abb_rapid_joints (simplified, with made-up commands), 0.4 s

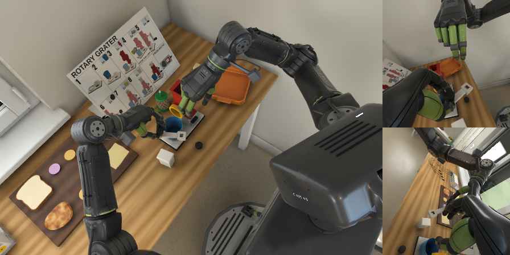R joints 57 48 -31 121 93 -84 -14, 402 -136 326, 11 11 -99, 26 96 13, 46, tips 15 16 124, 23 77 126, 6 77 125, -10 40 66, -22 39 60. L joints 67 16 -47 79 97 -86 -20, 467 -25 281, -34 -19 -92, -17 98 -13, 13, tips 17 -31 124, 24 -61 125, 5 -59 125, -10 -43 56, -22 -42 51. Torso joints 431. Base. Camera 132 189 1003, 32 -34 -88, -80 -59 -6
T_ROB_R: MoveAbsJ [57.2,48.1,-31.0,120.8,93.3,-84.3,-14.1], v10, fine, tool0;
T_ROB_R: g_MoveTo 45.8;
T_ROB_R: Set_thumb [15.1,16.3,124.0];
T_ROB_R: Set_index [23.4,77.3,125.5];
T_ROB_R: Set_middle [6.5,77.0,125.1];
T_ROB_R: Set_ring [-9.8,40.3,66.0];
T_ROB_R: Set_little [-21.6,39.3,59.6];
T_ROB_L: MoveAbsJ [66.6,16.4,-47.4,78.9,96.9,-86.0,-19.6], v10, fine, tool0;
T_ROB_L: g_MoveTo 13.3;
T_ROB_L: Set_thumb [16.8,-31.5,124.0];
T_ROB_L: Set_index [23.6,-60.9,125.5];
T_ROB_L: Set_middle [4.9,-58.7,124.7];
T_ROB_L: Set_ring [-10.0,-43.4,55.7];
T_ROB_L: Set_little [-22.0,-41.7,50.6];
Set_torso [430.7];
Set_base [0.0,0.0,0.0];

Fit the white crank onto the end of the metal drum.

T_ROB_R: MoveAbsJ [64.2,38.8,-39.4,122.1,91.4,-91.1,-25.4], v150, fine, tool0;
T_ROB_R: Set_thumb [15.3,16.2,124.0];
T_ROB_R: Set_index [23.3,77.5,125.5];
T_ROB_R: Set_middle [6.5,77.1,125.1];
T_ROB_R: Set_ring [-9.8,40.3,66.1];
T_ROB_R: Set_little [-21.3,39.5,59.5];
T_ROB_L: MoveAbsJ [67.2,15.1,-48.2,77.1,97.7,-88.7,-24.0], v20, fine, tool0;
T_ROB_L: g_MoveTo 0.6;
T_ROB_L: Set_thumb [20.0,-63.6,109.0];
T_ROB_L: Set_index [21.0,-42.3,118.1];
T_ROB_L: Set_middle [4.9,-44.7,116.7];
T_ROB_L: Set_ring [-10.1,-43.6,55.6];
T_ROB_L: Set_little [-21.4,-41.7,51.4];
